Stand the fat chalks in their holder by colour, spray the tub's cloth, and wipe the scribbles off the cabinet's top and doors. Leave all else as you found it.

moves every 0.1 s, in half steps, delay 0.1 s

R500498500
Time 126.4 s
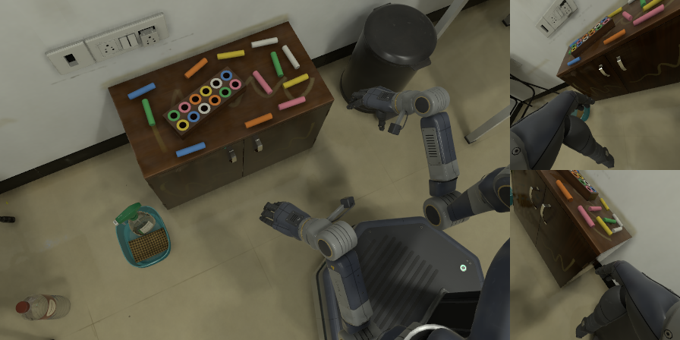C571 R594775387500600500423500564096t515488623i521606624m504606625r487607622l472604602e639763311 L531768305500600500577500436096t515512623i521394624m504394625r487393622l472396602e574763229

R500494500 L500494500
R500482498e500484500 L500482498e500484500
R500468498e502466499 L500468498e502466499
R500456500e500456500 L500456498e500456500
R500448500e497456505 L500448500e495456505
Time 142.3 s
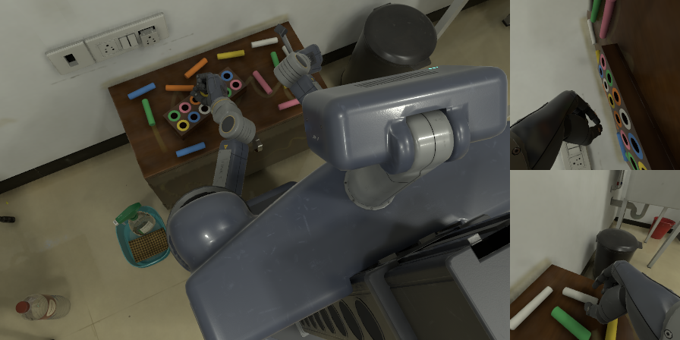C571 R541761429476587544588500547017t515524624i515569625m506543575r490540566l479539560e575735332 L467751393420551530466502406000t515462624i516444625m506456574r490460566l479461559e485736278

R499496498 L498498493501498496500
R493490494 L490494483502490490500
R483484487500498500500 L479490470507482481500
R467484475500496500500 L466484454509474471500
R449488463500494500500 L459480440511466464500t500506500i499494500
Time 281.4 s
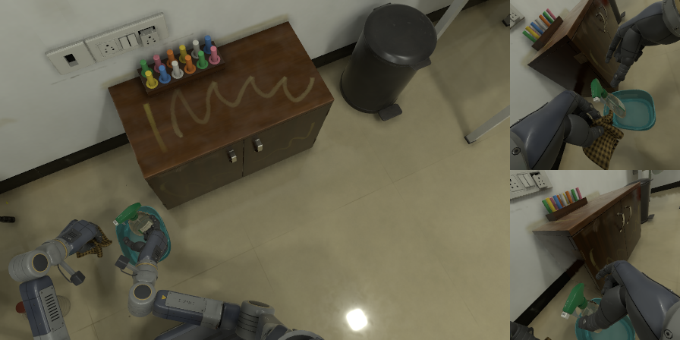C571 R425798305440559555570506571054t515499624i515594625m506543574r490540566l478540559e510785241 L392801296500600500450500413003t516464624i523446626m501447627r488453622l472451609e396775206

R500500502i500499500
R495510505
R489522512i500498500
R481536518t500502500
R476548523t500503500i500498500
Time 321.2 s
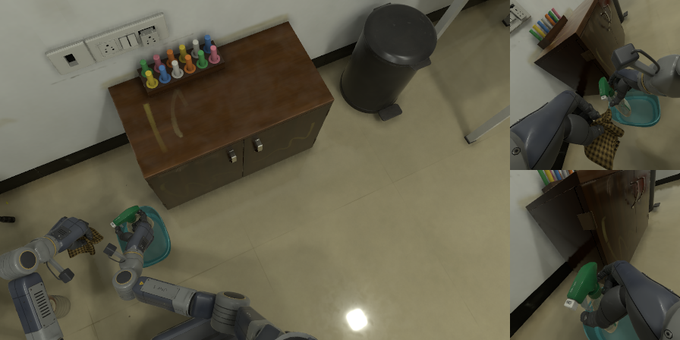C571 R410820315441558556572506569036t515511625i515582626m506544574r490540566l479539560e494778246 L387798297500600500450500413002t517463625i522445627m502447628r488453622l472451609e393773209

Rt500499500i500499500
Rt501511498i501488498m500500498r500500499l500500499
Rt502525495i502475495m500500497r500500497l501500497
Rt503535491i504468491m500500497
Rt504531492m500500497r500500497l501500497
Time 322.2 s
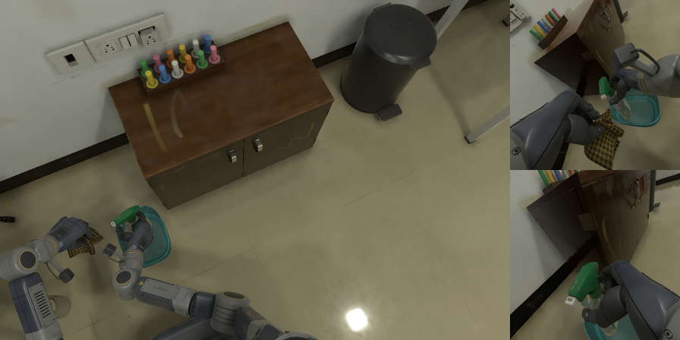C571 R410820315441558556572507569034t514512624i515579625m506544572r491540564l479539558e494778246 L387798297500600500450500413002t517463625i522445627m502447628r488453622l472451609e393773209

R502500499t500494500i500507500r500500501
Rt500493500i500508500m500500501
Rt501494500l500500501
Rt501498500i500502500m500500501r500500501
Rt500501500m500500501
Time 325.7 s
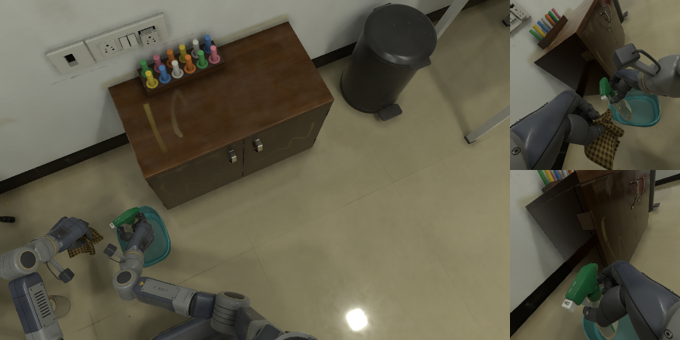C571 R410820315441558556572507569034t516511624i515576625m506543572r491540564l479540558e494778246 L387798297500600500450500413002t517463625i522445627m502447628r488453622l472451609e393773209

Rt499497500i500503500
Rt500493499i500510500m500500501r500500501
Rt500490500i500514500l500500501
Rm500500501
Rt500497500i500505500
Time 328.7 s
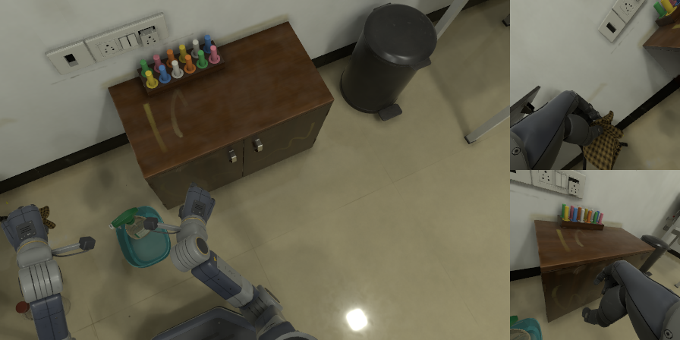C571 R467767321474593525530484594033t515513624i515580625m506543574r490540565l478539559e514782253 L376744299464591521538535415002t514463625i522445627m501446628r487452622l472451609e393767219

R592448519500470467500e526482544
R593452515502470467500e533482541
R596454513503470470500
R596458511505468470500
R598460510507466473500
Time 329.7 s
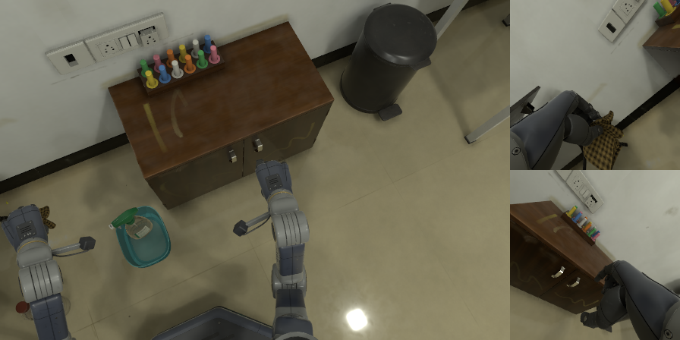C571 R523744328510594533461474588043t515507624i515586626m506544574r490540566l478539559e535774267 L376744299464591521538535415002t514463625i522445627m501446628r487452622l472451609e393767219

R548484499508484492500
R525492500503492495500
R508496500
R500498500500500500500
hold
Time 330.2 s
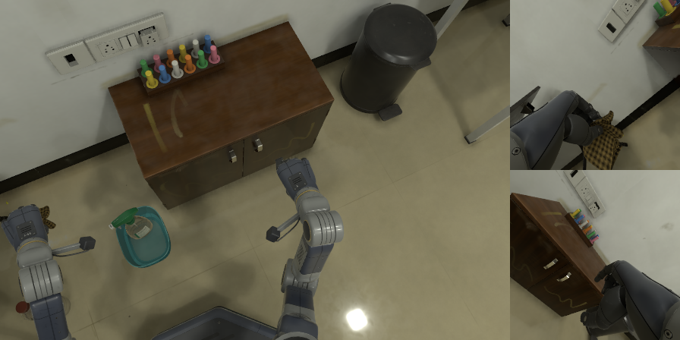C571 R530742328512592537453473584043t515507624i515586626m506544574r490540566l478539559e539773267 L376744299464591521538535415002t514463625i522445627m501446628r487452622l472451609e393767219

hold
B501496500
B504488500
B507479500
B509471500
B511464500
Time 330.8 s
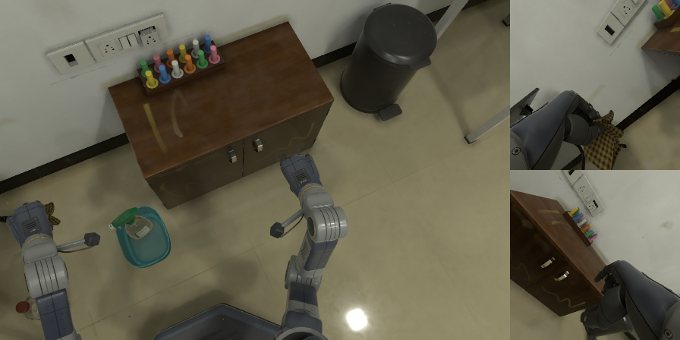C571 R536741334512592537453473584043t515507624i515586626m506544574r490540566l478539559e545773273 L383744305464591521538535415002t514463625i522445627m501446628r487452622l472451609e400767224

R502500499 B513458500
B516452500
B517446500
B519441500
B520438500
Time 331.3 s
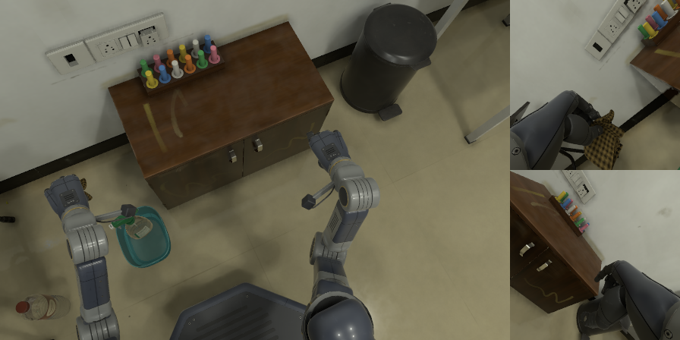C571 R555742351512592537453473584043t515507624i515586626m506544574r490540566l478539559e566773292 L401744322464591521538535415002t514463625i522445627m501446628r487452622l472451609e421767244

B520436500
B521434500
B521433500
B521434500
B520436500
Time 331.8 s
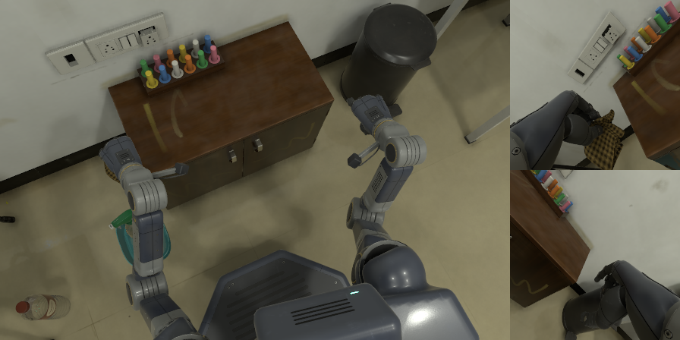C571 R583742376512592537453473584043t515507624i515586626m506544574r490540566l478539559e594773317 L430744347464591521538535415002t514463625i522445627m501446628r487452622l472451609e449767269

B520438500
B519442500
B517446500
B515452500
B513458500
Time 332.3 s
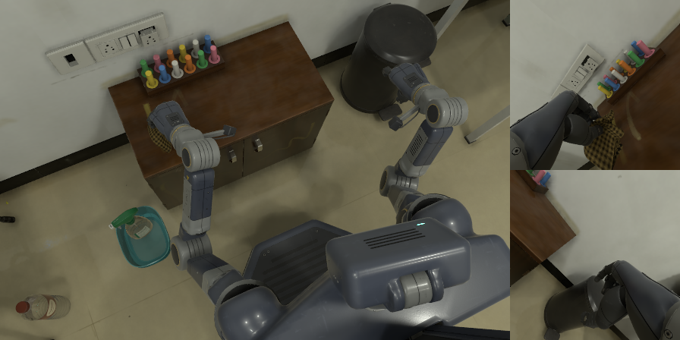C571 R610742400511592537453473584043t515507624i515586626m506544574r490540566l478539559e619773339 L457744371464591521538535415002t514463625i522445627m501446628r487452622l472451609e473767290

B511465500
B509472500
B507480500
B504489500
hold
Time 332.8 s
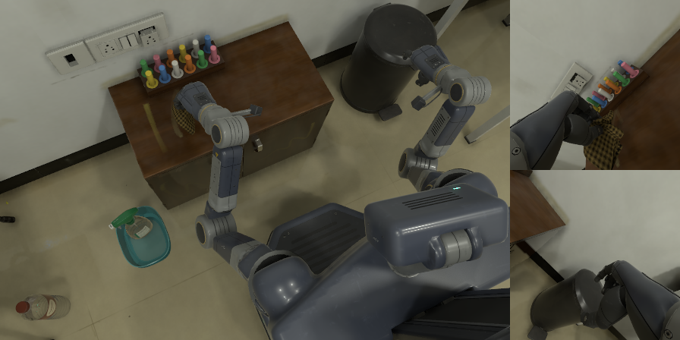C571 R620742409511592537453473584043t515507624i515586626m506544574r490540566l478539559e629773348 L467744380464591521538535415002t514463625i522445627m501446628r487452622l472451609e484767300

hold
hold
hold
hold
L498502500
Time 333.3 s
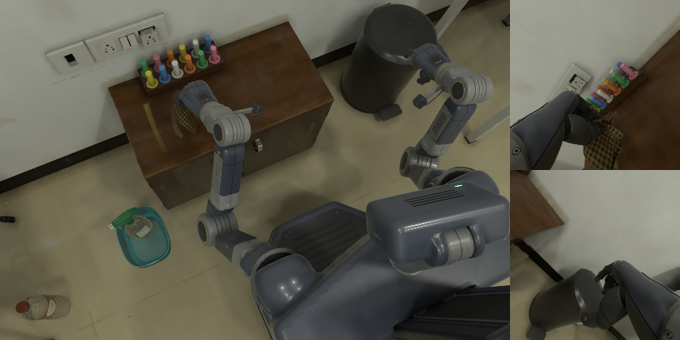C571 R620742409512592537453473584043t515507624i515586626m506544574r490540566l478539559e629773348 L467744380464591521538535415002t514463625i522445627m501446628r487452622l472451609e484767300

L494514507502500500500
L488530516504498501500
L485544521506498501500
L484556523505498503500
L487560519505498503500
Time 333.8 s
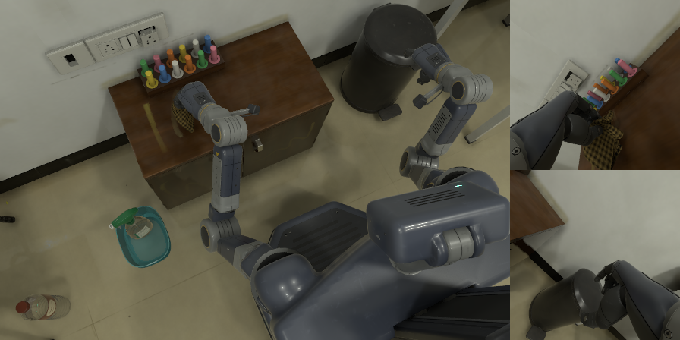C571 R620742409512592537453473584043t515507624i515586626m506544574r490540566l478539559e629773348 L464754385462590524539538416002t514463625i522445627m501446628r487452622l472451609e487772295

L491556512
L495548505m504516492
L498542501
L500530500502500500500
L500522498
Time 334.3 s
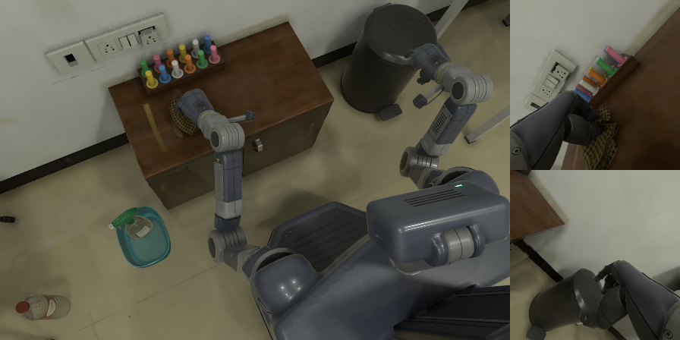C571 R620742409512592537453473584043t515507624i515586626m506544574r490540566l478539559e629773348 L463766387461589525538541417002t514463624i522445627m500446628r487452622l472451609e491777289

L500514498
Li497524490
hold
hold
Li498524489
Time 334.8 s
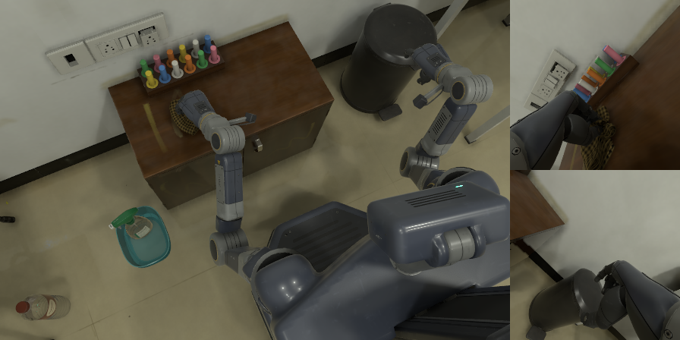C571 R620742409512592537453473584043t515507624i515586626m506544574r490540566l478539559e629773348 L463766387461588526538541417002t513463624i521446627m500446628r487452622l472451609e491778289

L498512500
L487512509500500498500
L475512525504498499500m505517491
L457512547506498501500
L447512563508498502500
L459512556
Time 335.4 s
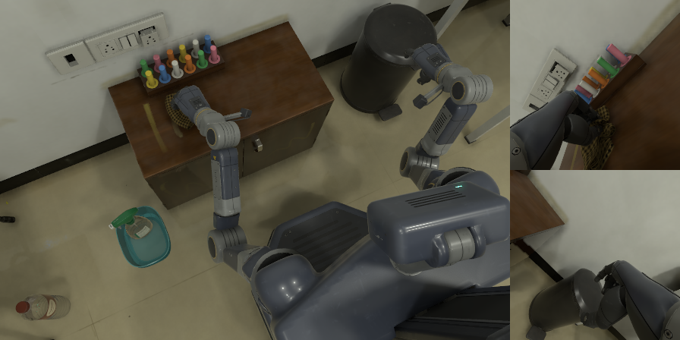C571 R620742409512592537453473584043t515507624i515586626m506544574r490540566l478539559e629773348 L456766395459587529538545419002t513463624i522446627m501446628r487452622l472451609e488774293

L482514539
L502512525500502500500
L513512515
L517512508500502498500
L515514506
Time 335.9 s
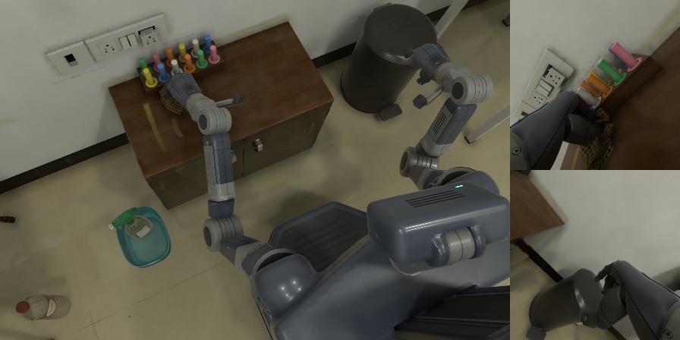C571 R620742409512592537453473584043t515507624i515586626m506544574r490540566l478539559e629773348 L454766403459586531537547420002t513463624i522446627m502446628r487452622l472451609e488771297

hold
L500514498
L491514494
L484514490499498498500
L479514485
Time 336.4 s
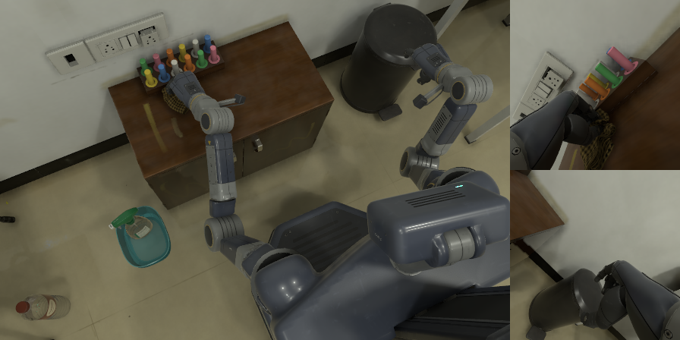C571 R621742409512592537453473584043t515507624i515586626m506544574r490540566l478539559e629773348 L454766403459586531537547420002t514462624i522445627m502446628r487452622l472451609e488772297

L476514480499496498500
L476514463498496500500
L479514443498496500500
L492514426493496494500
L503514412487494493500
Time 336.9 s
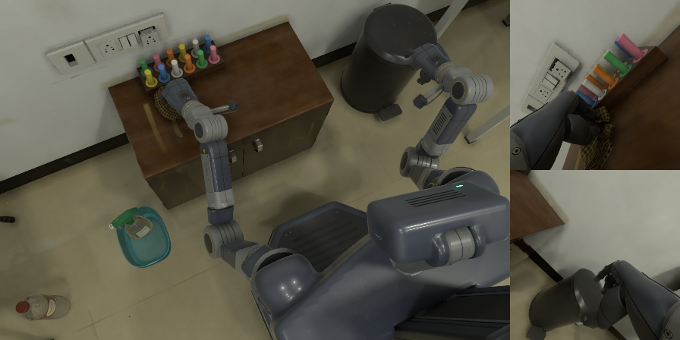C571 R620742409512592537453473584043t515507624i515586626m506544574r490540566l478539559e629773348 L449766393458586530539547421002t514462624i522445627m502446628r487452622l472451609e489776290

L516514411482496491500i497524489
L524514413480498489500
L523514415479498486500
L512514418480496489500
L479514427483492492500
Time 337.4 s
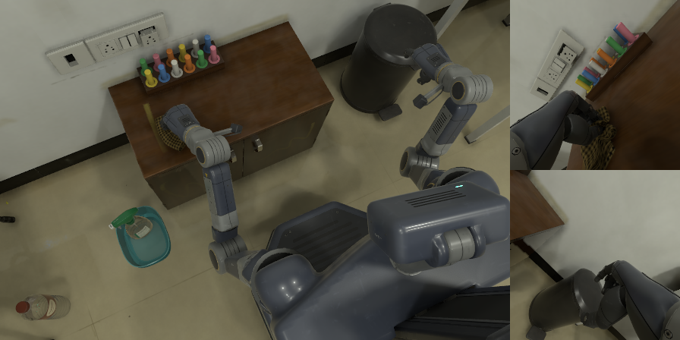C571 R620742409512592537453473584043t515507624i515586626m506544574r490540566l478539559e629773348 L454767370464592516544532416002t514463625i522446627m502446628r487452622l472451609e492780283

L446512437489490493500
L433512453495490495500
L439514471499492498500
L459514508504496501500
L478512548509500504500
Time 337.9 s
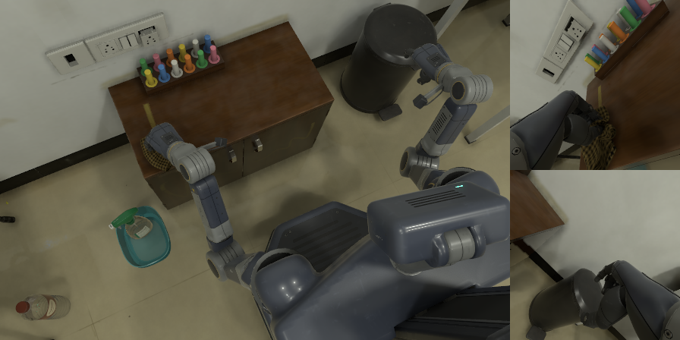C571 R620742409512592537453473584043t515507624i515586626m506544574r490540566l478539559e629773348 L442767359465593510551528418002t514463625i522446627m502446628r487452622l472451609e489780280

L478512571513504507500
L471514577516504510500
L466514580518502511500
L468514581517502508500
L466514578511502505500
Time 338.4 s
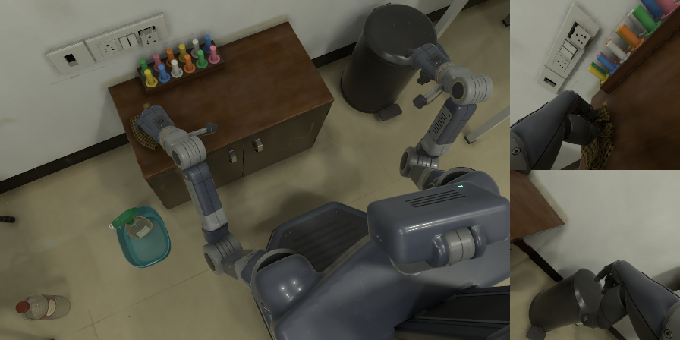C571 R620742409512592537453473584043t515507624i515586626m506544574r490540566l478539559e629773348 L434766379458587523546543422002t514463625i522446627m502446629r487452622l472451609e487776286

L468514572
L474514553
L484514533
L486514523
L485514519
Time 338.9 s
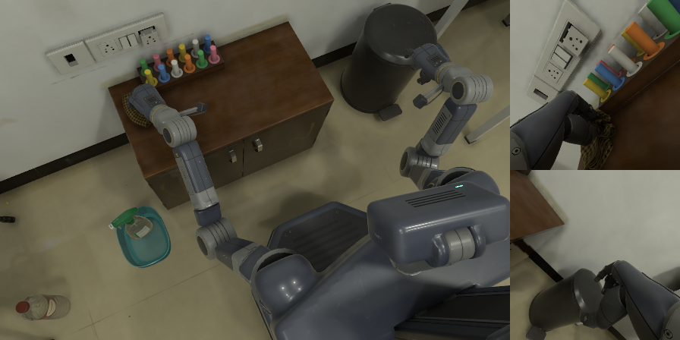C571 R620742409512592537453473584043t515507624i515586626m506544574r490540566l478539559e629773348 L427766393456586527544547423002t514463624i522446627m502445629r487451622l472451609e483770294

L492514508
L501514494
L512514486
L518514484
L522514485499502498500
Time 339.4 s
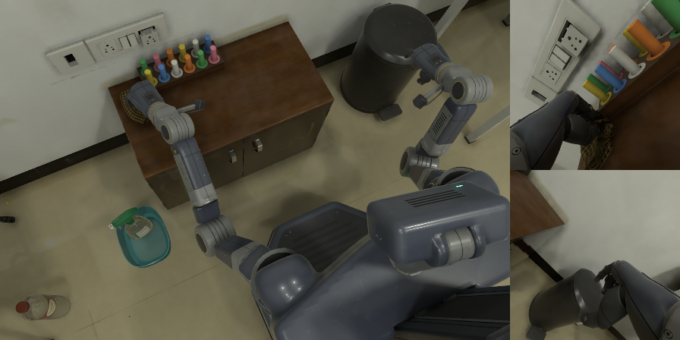C571 R620742409512592537453473584043t515507624i515586626m506544574r490540566l478539559e629773348 L427766394456586527544547424002t514462624i522446627m502445629r487451622l472451609e483771294

L522514485
L519514482
L514516477
L498516467499498498500
L486514455497496497500
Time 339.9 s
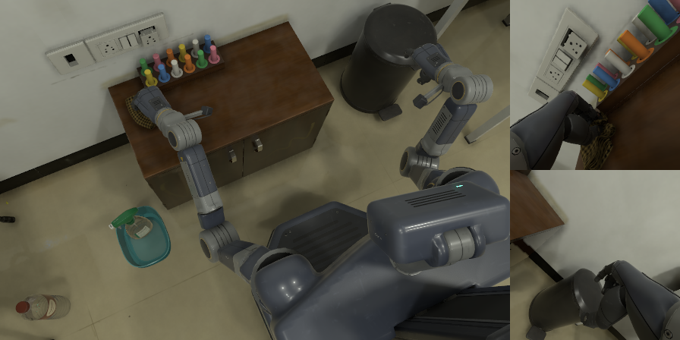C571 R620742409512592537453473584043t515507624i515586626m506544574r490540566l478539559e629773348 L431766388456585528544547424002t514462624i523445627m502445629r487451622l472451609e486774290

L501516436491496494500
L527514422486496490500
L537514427484498490500
L533514442486500490500
L519514466490500491500
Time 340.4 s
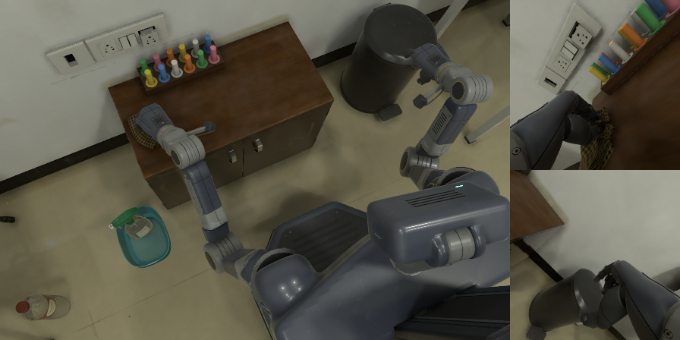C571 R620742409512592537453473584043t515507624i515586626m506544574r490540566l478539559e629773348 L436767372459589520547539421002t514462624i523445627m502445629r487451622l472451609e489779283

hold
hold
hold
R480500497502496499500 L502504492
R458502496507490496500 L505490489
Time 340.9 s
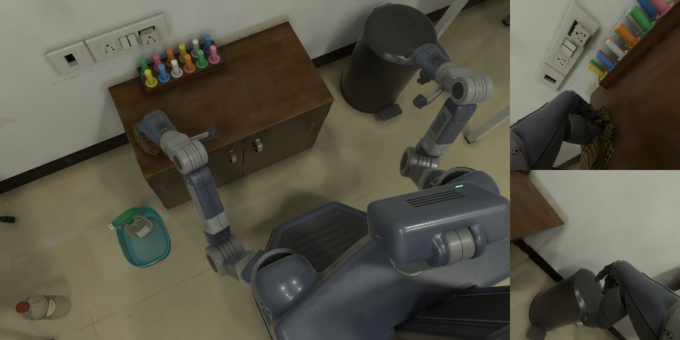C571 R620742409512592537453472584043t515507624i515586626m506544574r490540566l478539559e629773348 L438766370461590518548536420002t514462624i522446627m502445629r487451622l472451609e489779283

R435504494510484492500 L506472483
R419506492512482493500 L507454481502496499500
R403508492515478491500 L505452479506490493500
R397508493515476489500 L501456480512484484500
R395508492515474489500 L493466480518474476500
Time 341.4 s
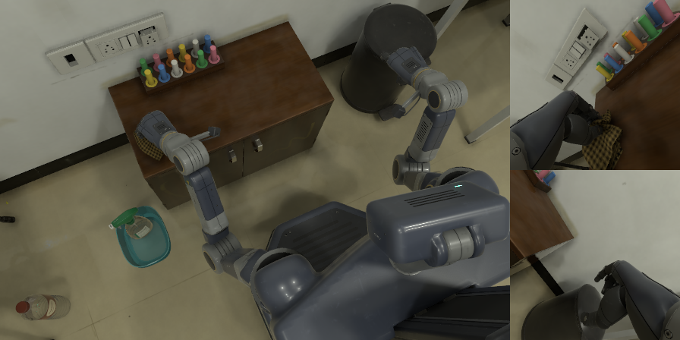C571 R599743408511587548437468571043t515507624i515586626m506544574r490540566l478539559e622778343 L439758365465592518554536423002t514463625i523446627m502446629r487452622l472451609e487776286

R395510491517474490500 L488476481522466468500
R395510492517474490500 L486486482528460462500
R393510492515476491500t500502500 L484490482530458460500
R395510492515476491500t500501500i500499500 L482494481531456458500
R397510493517474490500 L482494481531454458500
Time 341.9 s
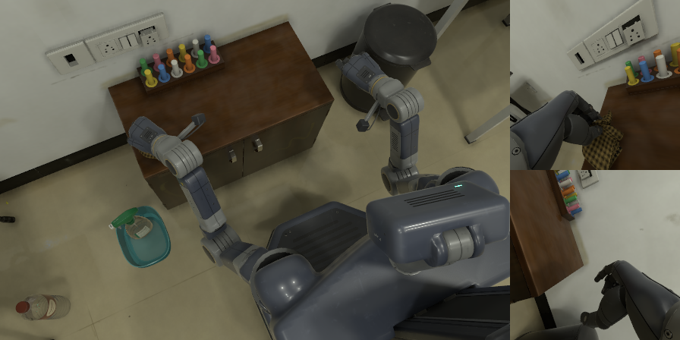C571 R569746407506578562420467550042t515508624i515586626m506544574r490540566l478539559e615780340 L436753361487593533585528456002t513463625i523446627m502446629r487452622l472451609e487775291

R397510493517474490500 L484494482531454458500
R395508492516474492500 L484494480531456458500
R395508492516474492500 L484494480531456458500
R397510493515476489500 L486494480530456460500e500494510
R399508493517476490500 L486494480530454460500
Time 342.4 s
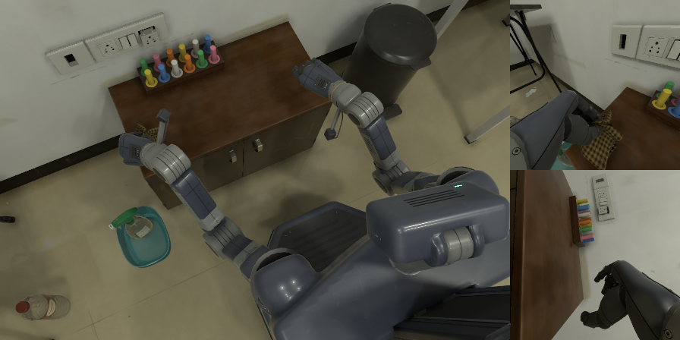C571 R540748406497567574408470524042t515508624i515586626m506544574r490540566l478539559e609778342 L432751356503581558600496500002t512463625i523446627m502445629r487452622l472451609e488773295

R397508493517474490500 L484494480531454458500
R397510493515474491500 L486496482531456458500
R396510495515474491500 L488496483531456458500
R398508495516474492500 L490496483528458462500
R399508493517474490500e468466531 L491496485525462465500
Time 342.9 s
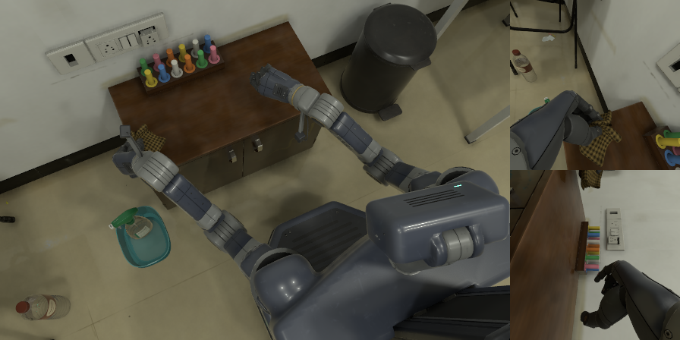C571 R511751404485557581402479497042t515508624i515586626m506544574r490540566l478539559e601772349 L428750352501559580582454533002t512463624i522447627m502445629r487451622l472451609e490771299

R398508495517474490500e465462533 L495496488521470472500
R398508495515474491500 L496496491515480481500
R398508495515474491500 L497498495507490489500
R398506495515474491500 L500498498
R406506497515476491500 L502498499500500500500
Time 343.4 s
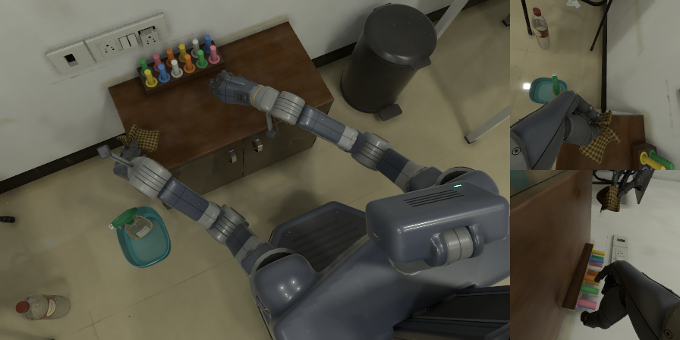C571 R482753403471547583405491472042t515508624i515586626m506544574r490540566l478539559e588760356 L427749350495548588564434540002t511463624i522447626m502445629r487451622l472451609e490770301

R416506498514480493500
R435504498510484494500
R455500499507488496500
R477498501504492499500
hold
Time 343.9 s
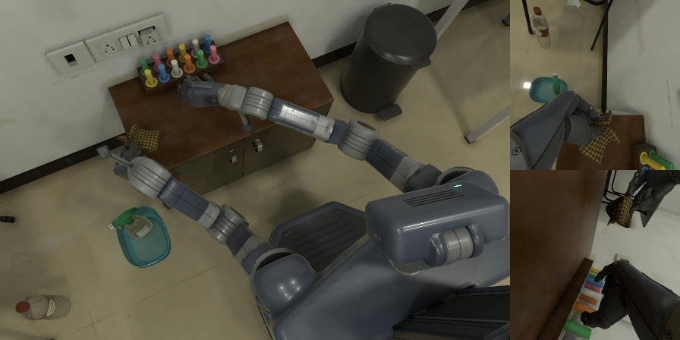C571 R463754402461540583410501457042t515508624i515586626m506544574r490540566l478539559e579751358 L427749350494548588564435540002t511463624i522447626m502445629r487451622l472451609e490770301

R502498500
hold
R501498502
R498504510
R491508520
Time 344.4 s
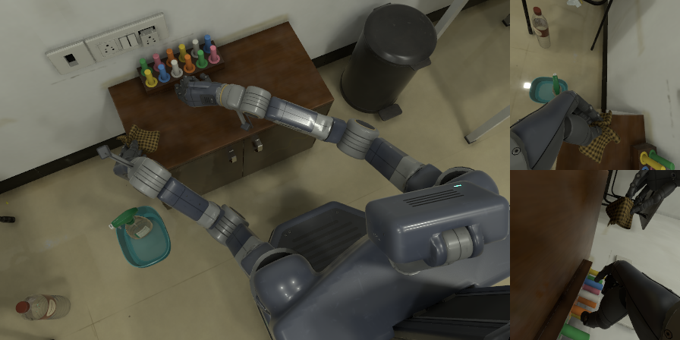C571 R462754403460540582410500456042t515508624i515586626m506544574r490540566l478539559e578750358 L427749350495548588564435540002t511463624i522447626m502445629r487451622l472451609e490770301

R486514532500502500500
R483514537
R485512535
R488506532500500502500
R489504526
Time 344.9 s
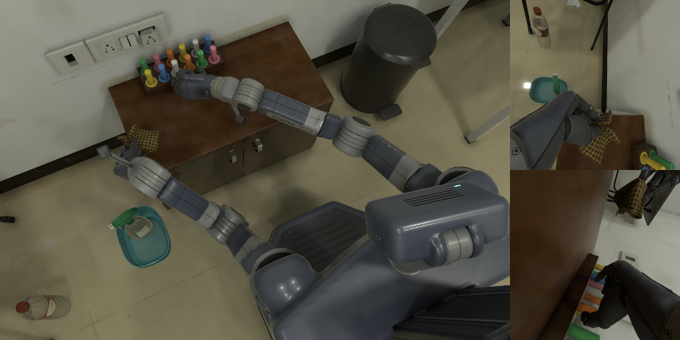C571 R458758412461541583410500457042t515508624i515586626m506544574r490540566l478539559e573744358 L427749350495548588564435540002t511463624i522447626m502445629r487451622l472451609e490770301

R490502522
R494498517
R495498511t500504500i500496500
R499498506t500512500i500488500
Ri500488500
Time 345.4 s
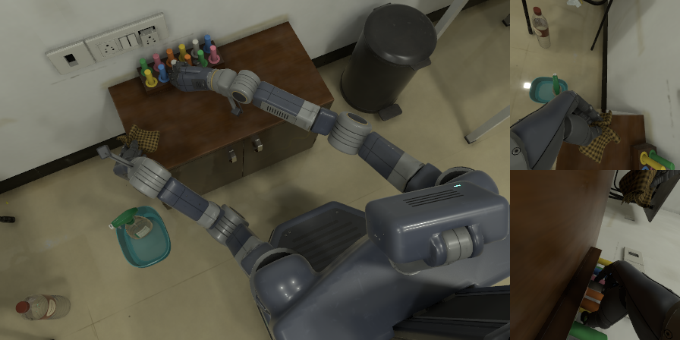C571 R456759417461541583410500457038t515510624i515583626m506544574r490540566l478539559e570740357 L427749350495548588564435540002t511463624i522447626m502445629r487451622l472451609e490770301

Rt500501500i500499500
Rt501504499i501495499m500500499r500500499l500501499
R502498499t501512498i501488498m500500497r500500497l501501498
Rt501517497i501483497l501501497
Rt501516498m500500497r500500497
